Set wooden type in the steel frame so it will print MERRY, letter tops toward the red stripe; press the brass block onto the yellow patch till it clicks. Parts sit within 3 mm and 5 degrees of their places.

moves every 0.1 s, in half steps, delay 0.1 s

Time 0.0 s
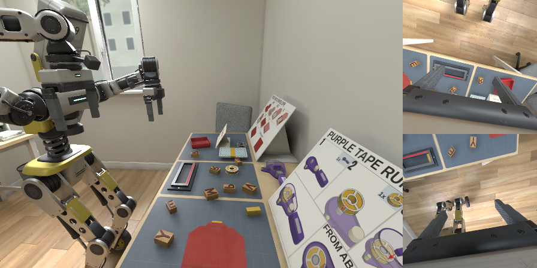C520 R417532367500600500490500401110e349479343 L444551452500600500510500599110e423506520

hold
B503500498
B513500492
B525500484
B538499476
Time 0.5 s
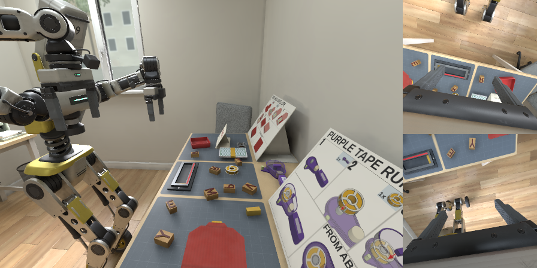C520 R420532364500600500488500401110e352479342 L449551449500600500513500599110e430506517

B548499470
R501502498 B555498465
L501502498 B560498461
R499500498 B564497459
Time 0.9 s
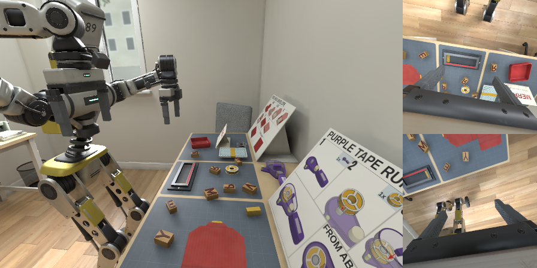C520 R433532352500600500477500403110e363479337 L470551433500600500523500597110e459506504

B564498459
B561498461
B555498464
L498498501 B548498469
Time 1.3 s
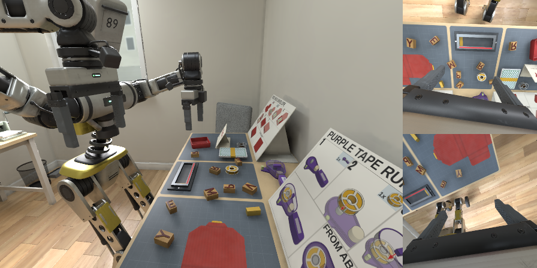C520 R447532337500600500466500406110e375479331 L493551413500600500534500594110e490507484

B539499475
B528500482
R499498503 L499498503 B515500490
hold
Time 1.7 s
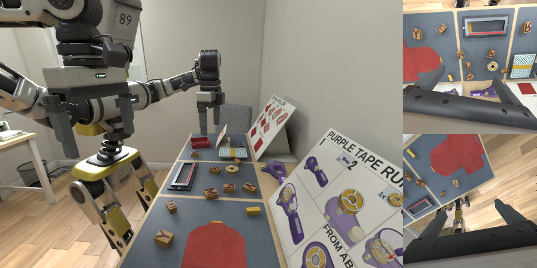C520 R453532329500600500461500408110e380479327 L504551402500600500539500592110e504507473

hold
hold
hold
hold
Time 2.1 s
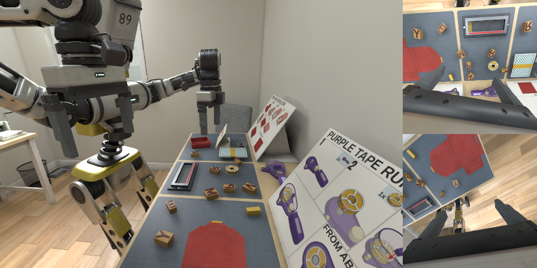C520 R452532329500600500461500408110e380479327 L503551402500600500539500592110e504506474

hold
hold
R500510500e500510500 L500510500e500510500
R500526500e500526500 L500526500e500526500
R500538500e500538500 L500540500e500538500
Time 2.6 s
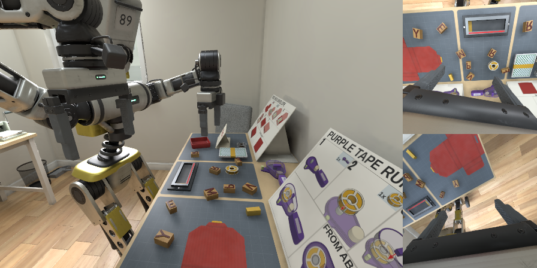C520 R452535329500600500461500408110e380482327 L503553402500600500539500592110e504509474

R500542500e500542500 L500542500e500542500
R500538500e500540500 L500538500e500540500
R500526500e500528500 L500526500e500528500
hold
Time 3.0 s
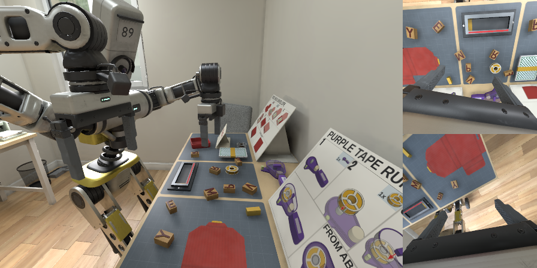C520 R452543329500600500461500408110e380490327 L503562402500600500539500592110e504517474

hold
R500500500
hold
hold
R482502501 L489508485501488502460
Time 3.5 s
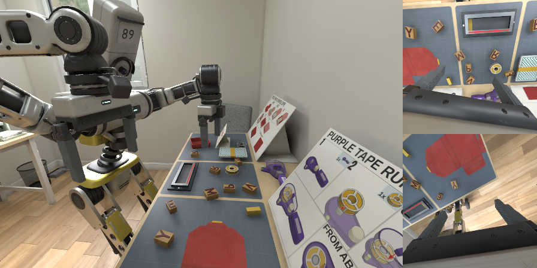C520 R452543329500600500461500408110e380490327 L503561402500600500539500592110e504517474

R462506502 L477520465502472503460
R452518501 L460534440502452508460
R457528502 L446544420502436511487
R473524502 L439550408500426512500
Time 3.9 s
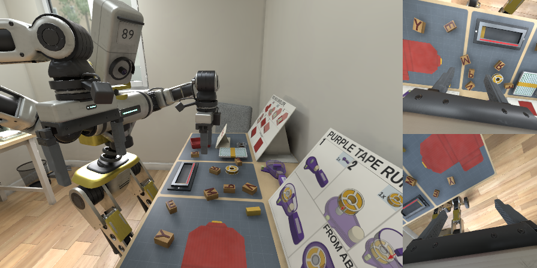C520 R444546330500600500461500408110e372496324 L495568390494600501507500600064e502520462

R489516502 L437554400498422513500
R498508501 L436554398495422512500
L436554398494422513500
L438554397491420512500
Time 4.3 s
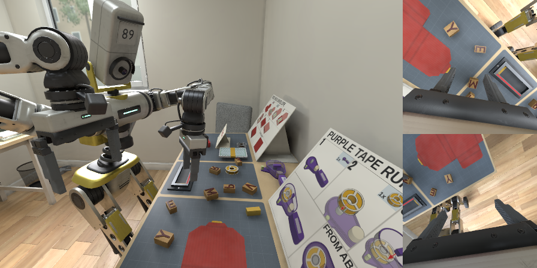C520 R442548330500600500461500408110e370497324 L481580369486599494451499587064e494526444

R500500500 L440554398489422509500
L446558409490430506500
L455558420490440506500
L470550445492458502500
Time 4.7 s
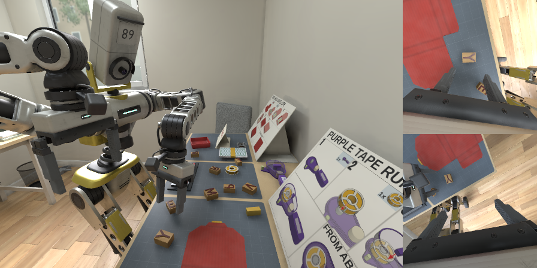C520 R442548330500600500461500408110e370497324 L470592349487597480414499551064e485533432

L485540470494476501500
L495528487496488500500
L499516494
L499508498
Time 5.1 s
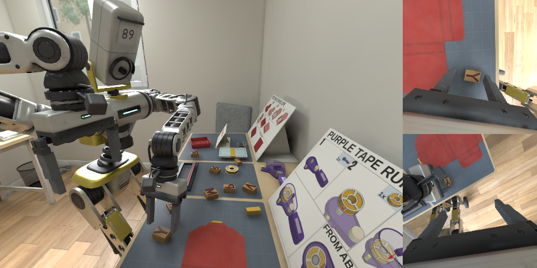C520 R442548330500600500461500408110e370497324 L467599345490597476408500540064e482536429

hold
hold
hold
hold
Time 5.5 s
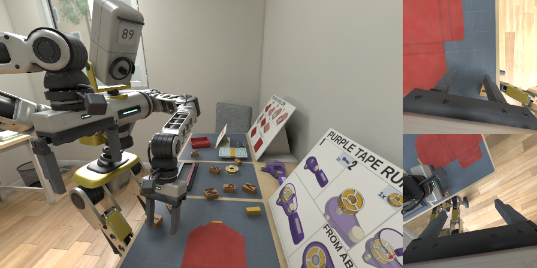C520 R442548330500600500461500408110e370497324 L467599345490597476409500540064e482537429

hold
R484500516 L488498519e513486511
R465500535 L475498540e528474528
R449500548 L461500560e536474537
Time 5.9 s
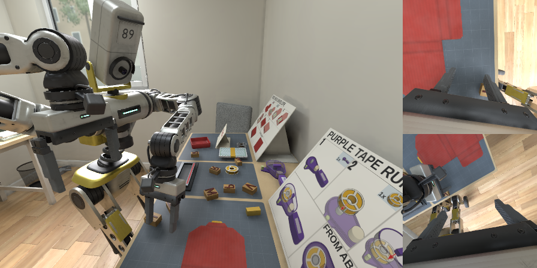C520 R439548333500600500461500408110e367499324 L465599349490597476409500540064e485534432

R447500552 L454500568
R460500539 L462500557
R476502523 L477500539
R491502508 L487500521
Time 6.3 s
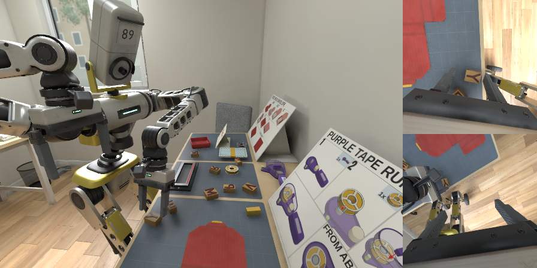C520 R430549342500600500461500408110e361503324 L457599361490596476408501540064e491529439

R497500502 L491500512
hold
hold
hold
L499526498
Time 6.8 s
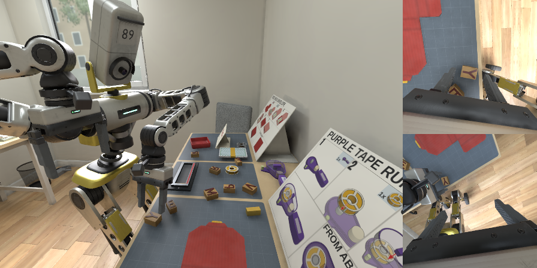C520 R430549342500600500461500408110e361503324 L456599362490597476408500540064e491529439

L499548498
L499544498
L500526500500500500466
hold
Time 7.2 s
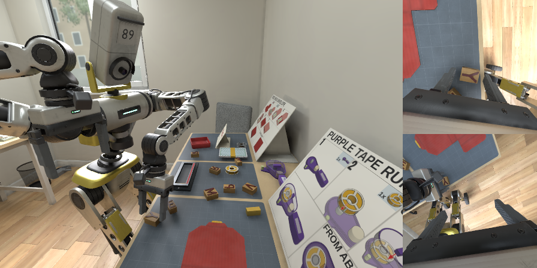C520 R430549342500600500461500408110e361503324 L456606362490597476409500540064e491534438

hold
L500500500
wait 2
L500474500
L500448504500504500500
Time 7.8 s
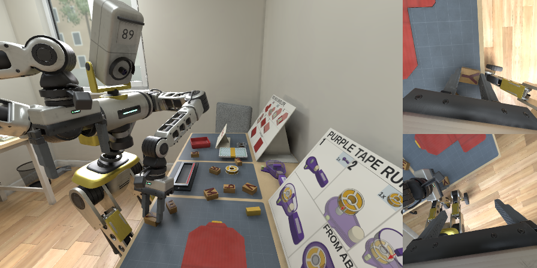C520 R430549342500600500461500408110e361503324 L456607362490597476409500540041e491533438

L505436527500528500500
L512438556500556500500
L515458581501580502500
L518480598503596501500
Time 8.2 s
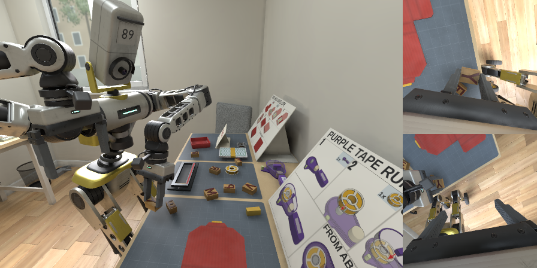C520 R430549342500600500461500408110e361504324 L457594370484597479424501565041e497528448

L520496606503604501500
L523500607501606502500
L523502607501608502500
L523502607502608499500
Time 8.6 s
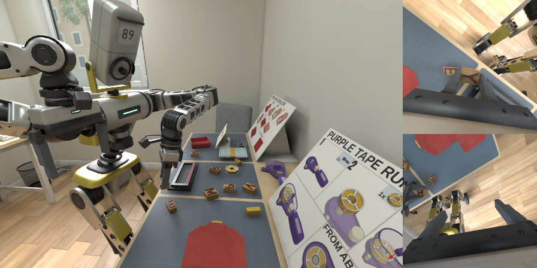C520 R430549342500600500461500408110e361504324 L462592393474597497490501599041e504533463

L526502608502606499500e513500550
L528502607503606501500e511496551
L528502607503606501500
L529502606502606499500
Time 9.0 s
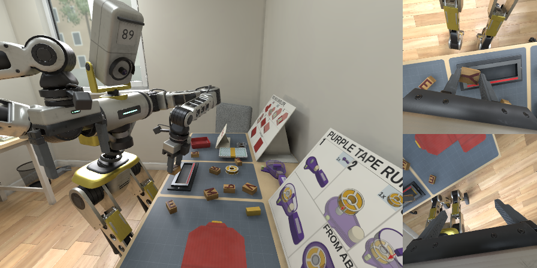C520 R430548342500600500461500408110e361503324 L467592416480597516564501577041e507533475

L531504605502606499500
L531508600503602501500
L525520583503586501500e500502560
L520528562502566499500
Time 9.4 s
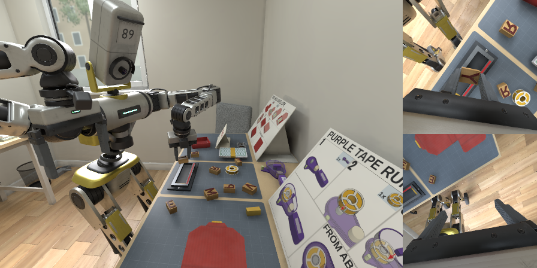C520 R430549342500600500461500408110e361503323 L474594437497597525599500512041e507533489

L511532535500538500500
L505532516500516500500
L500524504
L500514500
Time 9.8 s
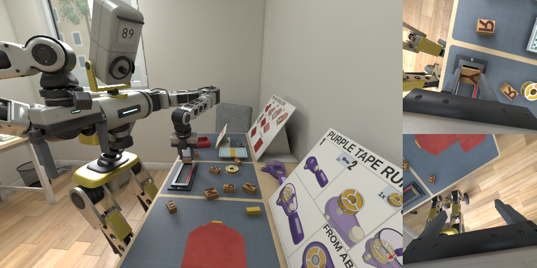C520 R430549342500600500461500408110e361503323 L476600444503597526599500487041e507536493

hold
hold
hold
L499504498
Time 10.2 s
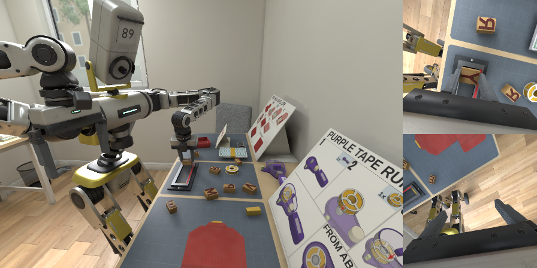C520 R430549342500600500461500408110e361503323 L476601444503597526599500487041e507536493

L501508497
L502510499
L501510502
L500510504
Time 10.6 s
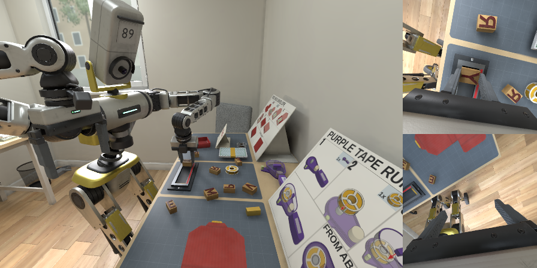C520 R430549342500600500461500408110e361503323 L476603444503597526599500487041e507538492

L500510504
L499508503
L500506500
L500504500
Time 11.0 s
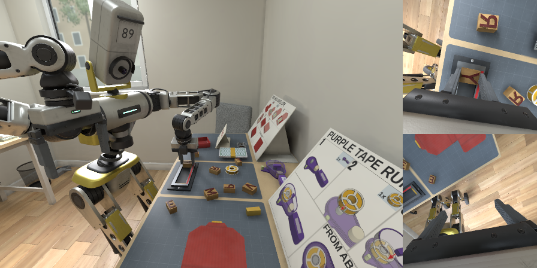C520 R430549342500600500461500408110e361503323 L476605444503597526599500487041e507539493

hold
hold
L500502500500500500517
hold
hold
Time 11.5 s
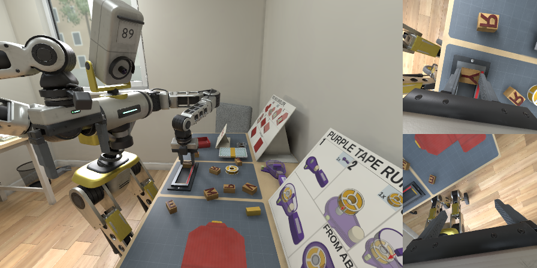C520 R430549342500600500461500408110e361503323 L476605444503597526599500487055e507539493

hold
L501484502500500500506
L502456503
L508440530507496500500
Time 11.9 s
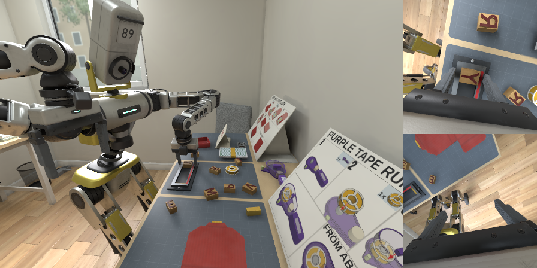C520 R430549342500600500461500408110e361503323 L476603444503597526599500487064e507537494

L517440573520490498500
L525460606527486498500
L528486618530486499500e475472584
L524510604528488500500e477480567
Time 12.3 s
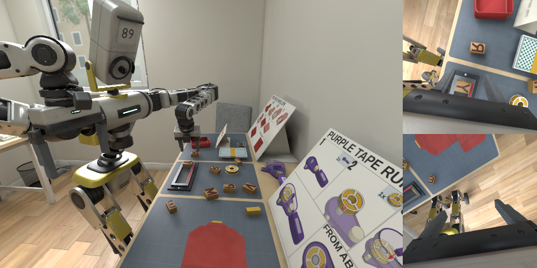C520 R430549342500600500461500408110e361503323 L480593461502592539600500495064e504530509

L515526570521492500500e486502536
L510528536511496498500
L504522514504498500500
L502512503
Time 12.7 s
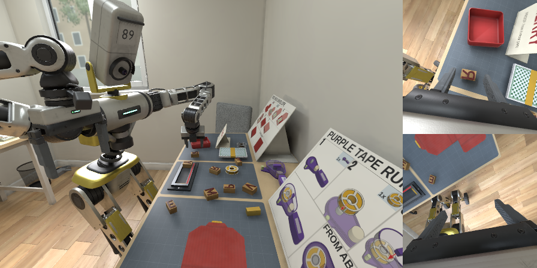C520 R430549342500600500461500408110e361504324 L483597474500587550600500500064e501531514

L500506500
hold
hold
hold
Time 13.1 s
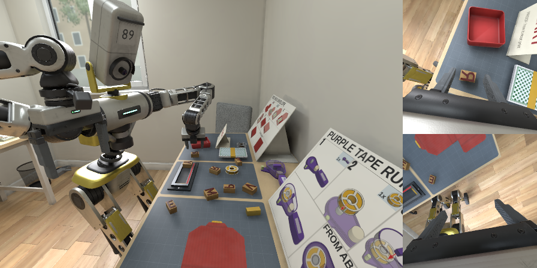C520 R430549342500600500461500408110e361504324 L483598474499587550600500500064e502532514

L498524501500498500500
L498544504500496500500
L499540503
L500526500499500498466
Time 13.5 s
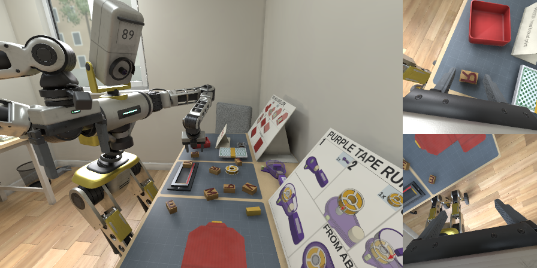C520 R430549342500600500461500408110e361504324 L483605475498586550600501502064e502535513

R500500500 L499512498499500498500
hold
hold
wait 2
L502470499
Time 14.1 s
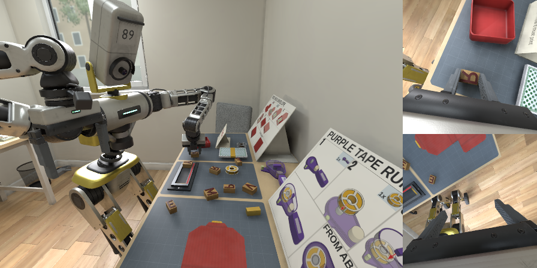C520 R430549342500600500461500408110e361503324 L483607475499587550600500502041e502536513

L500440493
L492432458500504500500e512458461
L483440420501510502500e524442402
L478462388501512502500e525450365
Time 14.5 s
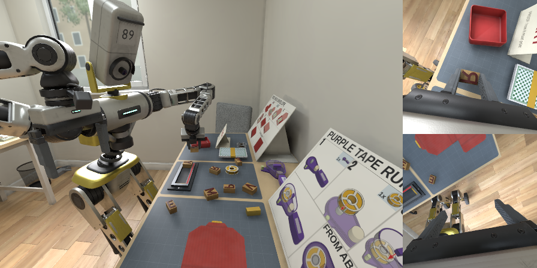C520 R430548342500600500461500408110e361503324 L482595469500587550600500500041e504527504

L474488376500512500500e515480352
L473512379500514500500e505506358
L477526393498512501500e495520380
L485534430498508501500
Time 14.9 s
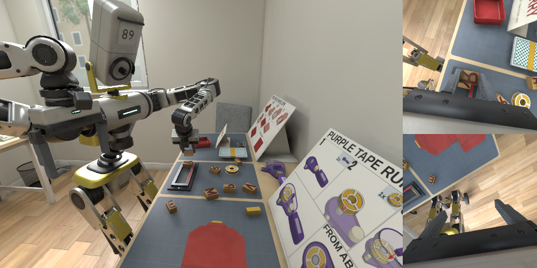C520 R430549342500600500461500408110e361503324 L477593443505586551599500490041e506526474

L493538469
L499530491
L502518499
L501508502
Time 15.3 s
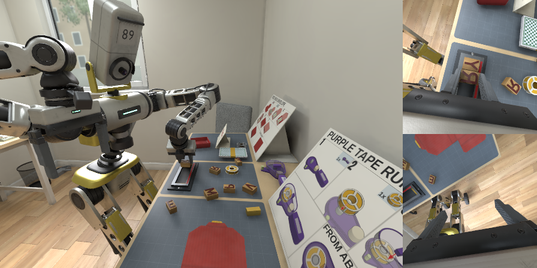C520 R430549342500600500461500408110e361503324 L475600436506587550599500488041e505530469

L500504500
hold
L500500500
hold
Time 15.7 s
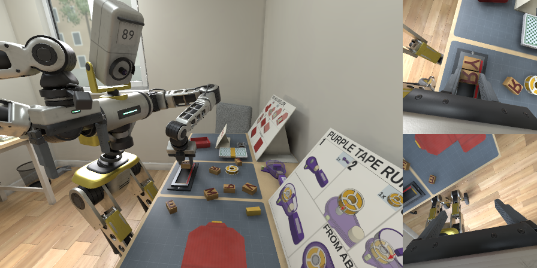C520 R430549342500600500461500408110e361503324 L475601436506587550599500488041e505530469

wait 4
L499504503
L499508505
L499510503
L501510502
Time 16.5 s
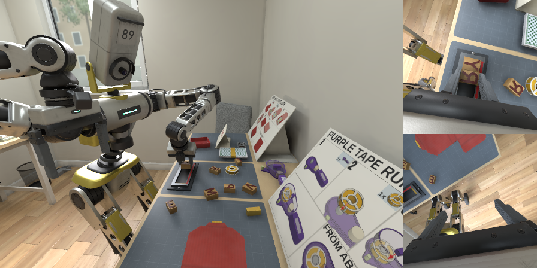C520 R430549342500600500461500408110e361503324 L475602437506587550599500488041e506531469

L501510502
L500510504
L499510503
L498508501
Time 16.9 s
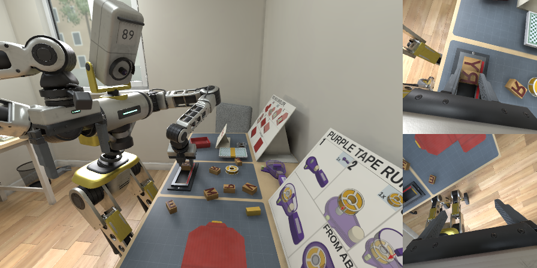C520 R430549342500600500461500408110e361503324 L475604438506587550599500488041e506532469

hold
hold
hold
L500500500500500500517
hold
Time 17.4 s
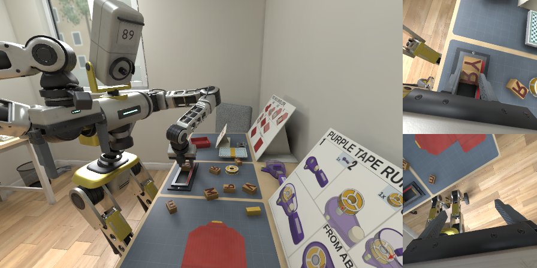C520 R430549342500600500461500408110e361503324 L475605438506587550599500488052e506533469

hold
hold
L500486500500500500506
L500460500500498500500
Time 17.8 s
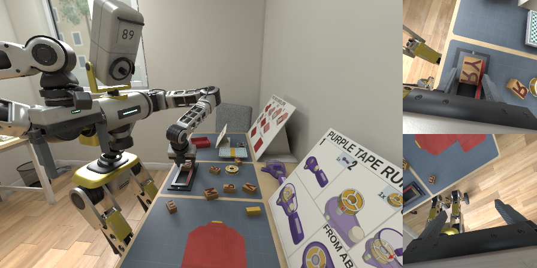C520 R430549342500600500461500408110e361503324 L475604438506587550599500488064e506532469

L506444499496478500500
L516444495490448499500
L524460493485426497500e505476569
L527480491484418496500e504486570
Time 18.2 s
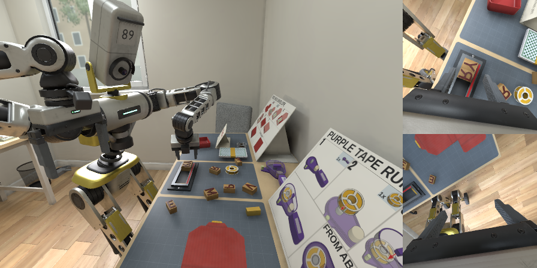C520 R430549342500600500461500408110e361503324 L478593437491590543598499521064e507526479

L531494489485416495500e502498566
L532502491486416492500e499502566
L533502490487416489500e496500560
L533502490490416487500e494496552
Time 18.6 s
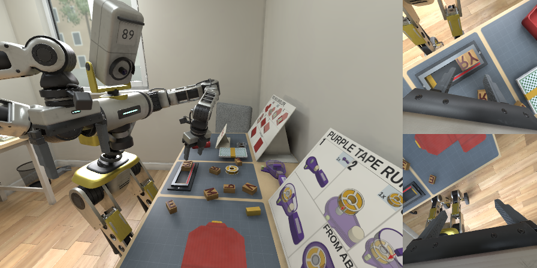C520 R430549342500600500461500408110e361503324 L485592435476595522566500575064e506526493

L536502490491416484500
L538500489493416483500
L539500491497414483500
L540502493500414484500
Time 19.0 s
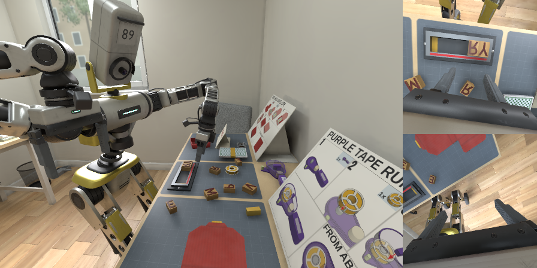C520 R430549342500600500461500408110e361503324 L493592432480598502508499600064e505525502

L541502495502416483500e492482518
L541500495503416482500e494478506
L539504496507416484500e498482492
L538514498508418486500
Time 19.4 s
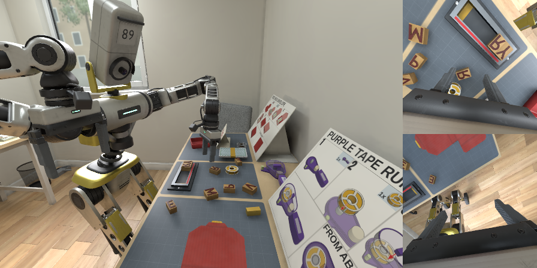C520 R430549342500600500461500408110e361503324 L502593431493600496447500585064e503522504

L532522500507432489500
L521528500508454493500
L512526500505474497500
L504518500
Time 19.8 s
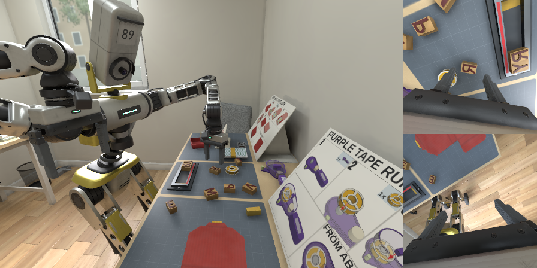C520 R430549342500600500461500408110e361503324 L507598431500600500420499560064e504522500

L500510500499498498500
L500506500
L500502500500500500500
hold
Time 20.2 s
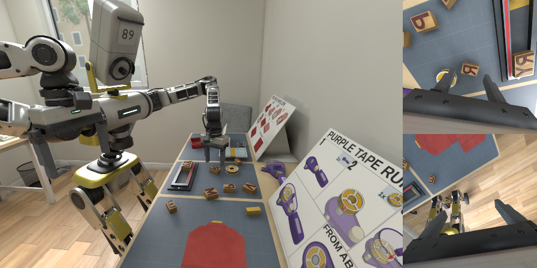C520 R430549342500600500461500408110e361503324 L507600431500600500419500559064e505523500

hold
L498524501
L498544501
L500542500
L500526500500500500466
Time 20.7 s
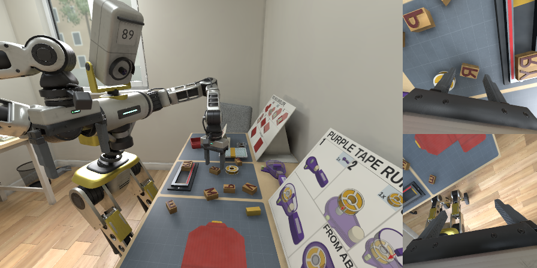C520 R430549342500600500461500408110e361503324 L507606431500600500419500559064e505526499

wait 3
L500500500
hold
hold
L500474500
